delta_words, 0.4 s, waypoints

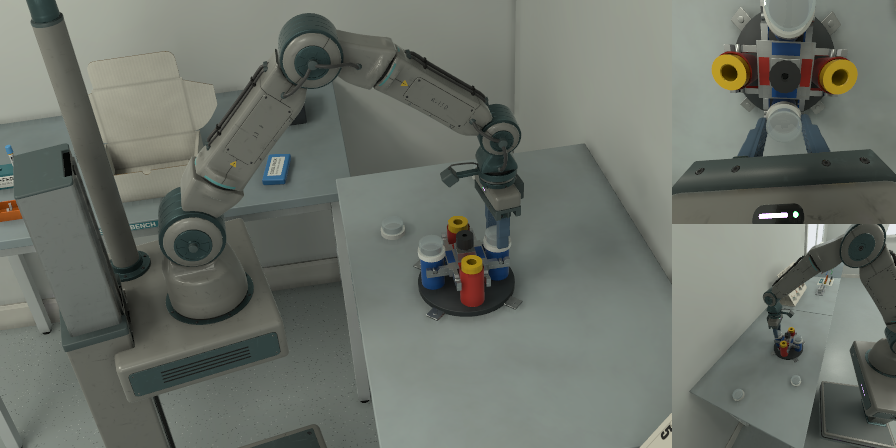R 188 1015 1293, 0 100 0, -22 0 98, 44. Base. Camera 1976, -7 60 80, 99 11 0

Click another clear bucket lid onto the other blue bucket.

R down 12 tipaway 0 close 10 B500500500
